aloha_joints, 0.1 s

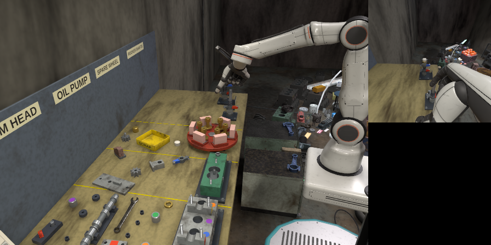R joints 6 1 110 -68 62 113, 628 -206 224, 51 -9 -86, -16 -99 1, 64, tips 21 8 176, 21 125 178, 8 62 105, -14 57 94, -30 57 82. Torso joints 464. Camera 247 1145 737, 37 -81 -46, -92 -39 -4
[0.113, 0.019, 1.918, -1.189, 1.084, 1.969, 0.47, 0.021, 0.008, 0.176, 0.021, 0.125, 0.178, 0.008, 0.062, 0.105, -0.014, 0.057, 0.094, -0.030, 0.057, 0.082, 0.464]

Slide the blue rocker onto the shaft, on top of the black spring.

[-0.020, 0.060, 1.864, -1.238, 1.262, 2.035, 0.47, 0.022, 0.008, 0.176, 0.021, 0.125, 0.178, 0.008, 0.062, 0.105, -0.014, 0.057, 0.094, -0.030, 0.056, 0.084, 0.464]
